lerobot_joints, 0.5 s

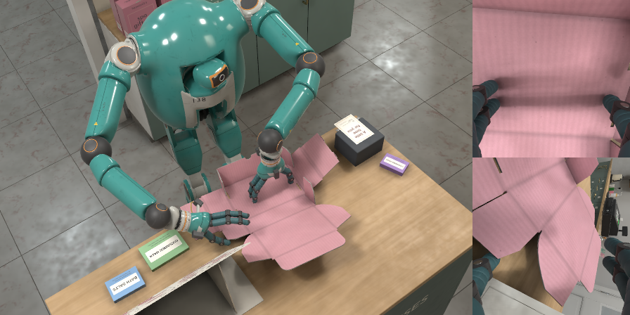R joints 65 53 -54 65 133 -48 -71, 640 -159 76, 36 81 -47, 18 43 88, 119, tips 0 -68 146, 12 67 146, -12 68 146. L joints 91 29 -79 71 89 -82 -31, 523 28 18, 0 0 -100, 1 100 0, 119, tips 0 69 146, 12 -68 147, -12 -68 147. Torso joints 482. Base. Camera 1451 -442 1459, -59 23 -77, 45 89 -8
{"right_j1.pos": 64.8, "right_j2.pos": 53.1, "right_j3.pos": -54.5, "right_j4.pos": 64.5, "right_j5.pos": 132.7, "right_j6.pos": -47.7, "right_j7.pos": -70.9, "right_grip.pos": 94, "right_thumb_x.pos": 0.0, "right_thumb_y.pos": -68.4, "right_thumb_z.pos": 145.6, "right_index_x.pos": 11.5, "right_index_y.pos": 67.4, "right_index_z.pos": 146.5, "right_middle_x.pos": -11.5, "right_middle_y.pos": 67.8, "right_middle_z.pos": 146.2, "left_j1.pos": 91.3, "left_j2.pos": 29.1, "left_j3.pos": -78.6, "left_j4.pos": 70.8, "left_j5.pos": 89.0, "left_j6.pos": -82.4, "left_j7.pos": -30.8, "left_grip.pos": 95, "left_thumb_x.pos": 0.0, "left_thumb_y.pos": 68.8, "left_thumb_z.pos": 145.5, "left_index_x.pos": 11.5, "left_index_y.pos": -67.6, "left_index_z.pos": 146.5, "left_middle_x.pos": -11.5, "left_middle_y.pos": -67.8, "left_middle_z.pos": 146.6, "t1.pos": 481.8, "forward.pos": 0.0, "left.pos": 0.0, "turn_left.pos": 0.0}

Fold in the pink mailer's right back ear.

{"right_j1.pos": 65.9, "right_j2.pos": 54.0, "right_j3.pos": -57.2, "right_j4.pos": 67.7, "right_j5.pos": 133.6, "right_j6.pos": -44.7, "right_j7.pos": -69.2, "right_grip.pos": 95, "right_thumb_x.pos": 0.0, "right_thumb_y.pos": -68.3, "right_thumb_z.pos": 145.6, "right_index_x.pos": 11.5, "right_index_y.pos": 67.4, "right_index_z.pos": 146.4, "right_middle_x.pos": -11.5, "right_middle_y.pos": 67.8, "right_middle_z.pos": 146.1, "left_j1.pos": 90.7, "left_j2.pos": 28.7, "left_j3.pos": -78.9, "left_j4.pos": 70.2, "left_j5.pos": 88.8, "left_j6.pos": -81.9, "left_j7.pos": -31.1, "left_grip.pos": 83, "left_thumb_x.pos": 0.0, "left_thumb_y.pos": 61.8, "left_thumb_z.pos": 147.5, "left_index_x.pos": 11.5, "left_index_y.pos": -65.5, "left_index_z.pos": 147.3, "left_middle_x.pos": -11.5, "left_middle_y.pos": -63.8, "left_middle_z.pos": 147.6, "t1.pos": 482.0, "forward.pos": 0.2, "left.pos": -0.1, "turn_left.pos": 0.0}
